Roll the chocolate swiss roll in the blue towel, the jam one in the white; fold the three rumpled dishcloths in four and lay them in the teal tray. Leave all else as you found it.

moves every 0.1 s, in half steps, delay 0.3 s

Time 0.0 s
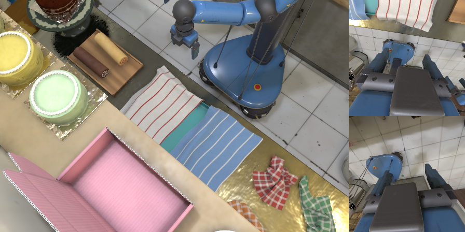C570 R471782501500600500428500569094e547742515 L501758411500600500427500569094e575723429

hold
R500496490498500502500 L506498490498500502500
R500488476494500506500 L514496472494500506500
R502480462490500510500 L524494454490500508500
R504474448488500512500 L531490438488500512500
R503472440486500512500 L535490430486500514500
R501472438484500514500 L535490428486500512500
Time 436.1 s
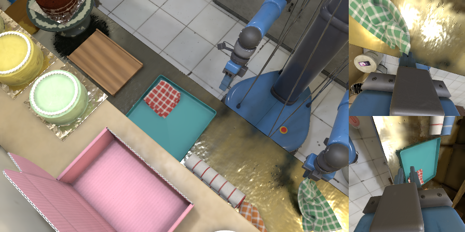C570 R539771374466584457449445433019e599745464 L613786288494599488419502558002e658748360

L488484504494528500500
L488488504494526502500
L488494504496524502500
L490496504496518500500
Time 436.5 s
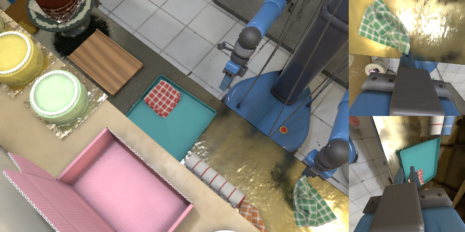C570 R539771374466584457449445433019e599745464 L610782289490599486433504574002e658748360

L494498504496512500500
L498498502498508500500
hold
hold
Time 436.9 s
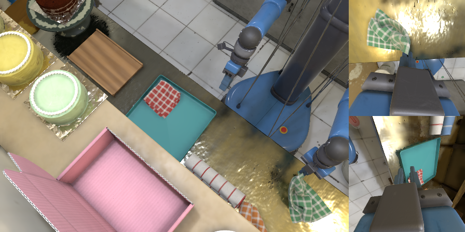C570 R539771374466584457449445433019e599745464 L608781289487598484446507584002e659748361

hold
hold
L500500500
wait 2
R506500494500500498500 L496502496
R514502484500500492503 L488504488
R524502472502502486500 L478508480
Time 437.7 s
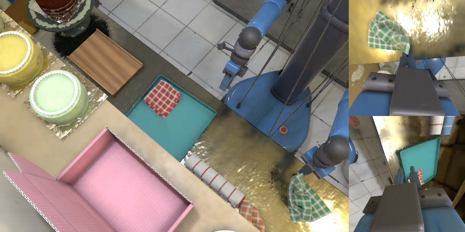C570 R539771374466584457449445433019e599745464 L608781290487598484448507585002e659748361

R534504462502502482504 L472512476502500502500
R538504458500502480500 L470516472
R538504458500502480500 L470518472
R538504458502502480500 L472516474500500502500
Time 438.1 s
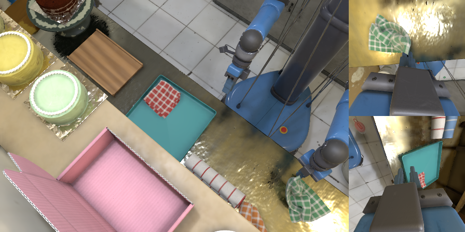C570 R543772369472586458445450434020e596746461 L604782287487598484448507585002e657748359

R540504458502500478504 L472518476
R540502458500500478500 L472520478500498502500
R538502458500502478500 L474520478
R538502458502502478500 L474524478500496500500
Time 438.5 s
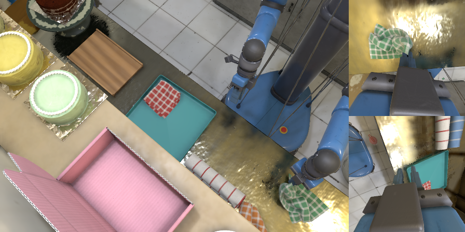C570 R551773360485590459437459434027e591748454 L598786280486598485447505585002e653747353

R540502458502502480503 L474524478500496500500
R538502458500502480500 L476526478500496502500
R538502458500502478500 L476528480500496502500
R538502458500502478500 L476530482500496500500
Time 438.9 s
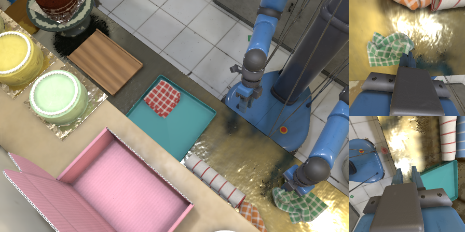C570 R559774350499591460430471435030e587749445 L592791276486598485445505584002e649745348

R538502458500500480503 L476530482500496500500
R536502460502500482500 L478530482
R534502464502502482500 L482530486502498502500
R528500472500502484500 L484524488500496502500
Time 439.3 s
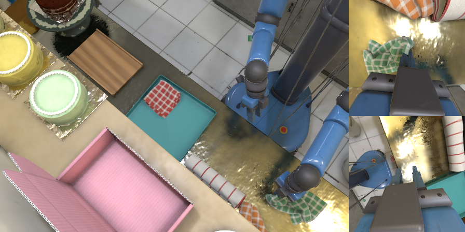C570 R568774341513591460425482436033e584748437 L586798271486598485443504582002e645743343

R520498478500502488500 L490518492
R512500488500500494500 L494508496
L498502500
hold
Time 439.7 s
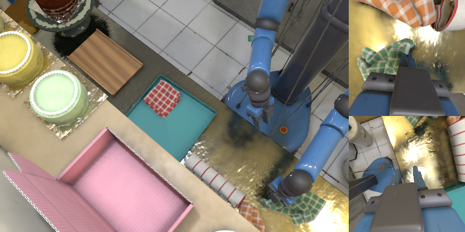C570 R575775333524589460423493437033e582748430 L582804268486598485441503580002e641741339

hold
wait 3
L502500498
hold
hold
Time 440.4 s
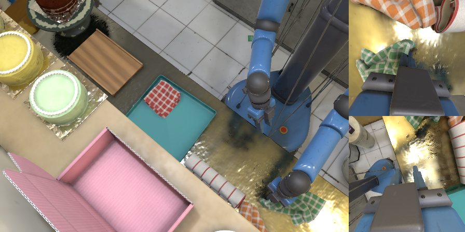C570 R576775332526588460423494436033e582747428 L582805268485598485441504580002e640741339

L500500500502500500532
hold
L500500500500500500500
hold
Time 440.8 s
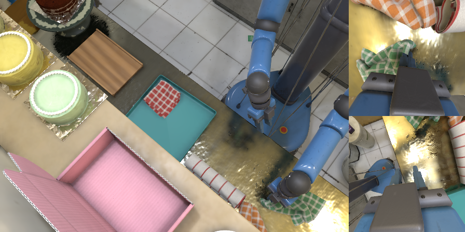C570 R576775332526588460423494436033e582747428 L582805268485598485441503580002e640741339

L500498502
hold
hold
hold
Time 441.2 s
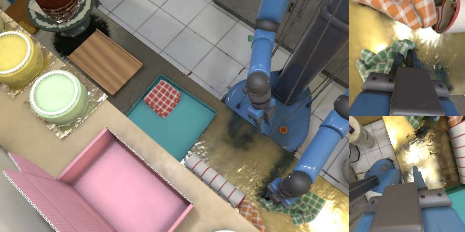C570 R575775332526588460423494436033e582747429 L582805267485598485440503580032e640741338

R504500492 L502480502500502498500
R508502484 L504460502500504498500
R510504476498500500500 L506444502502508498500
R512506472498498500500 L510436504502510496500
R514506470496496500500 L514446502502514496500
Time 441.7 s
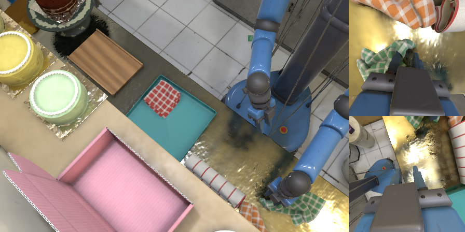C570 R576775331526588460423494436033e582747428 L582803268486598485441503581034e640741339

R514508470496496500500 L518464502500518494500
R514508470496496500500 L526474498500522494500
R514508470496496500500 L536480494500526494500
R514510470 L546484488498530496500
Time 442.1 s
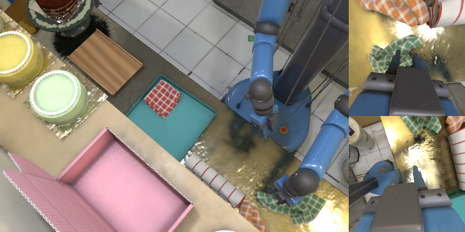C570 R578776325526588459424493435033e581747424 L584791268487598487448504585034e641741339

R514508470496498502500 L554486484498530496500
R514508470496496502500 L560488479498528494500
R514510470496496500500 L562490477500530494500
R512510470 L564492477500530494500
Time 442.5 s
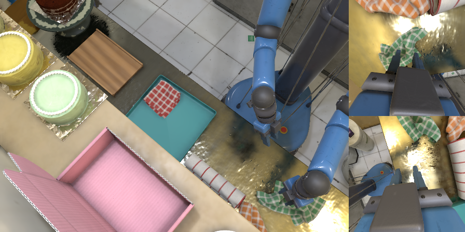C570 R581779319527587458426491434033e581746420 L592786267489599489466507594034e643741338

R512510472498498500500 L562494479498530494500
R514508470 L558496481498528494500
R514510470498498500500 L554496484498528494500
R512510470498498500500 L546498488498530494500
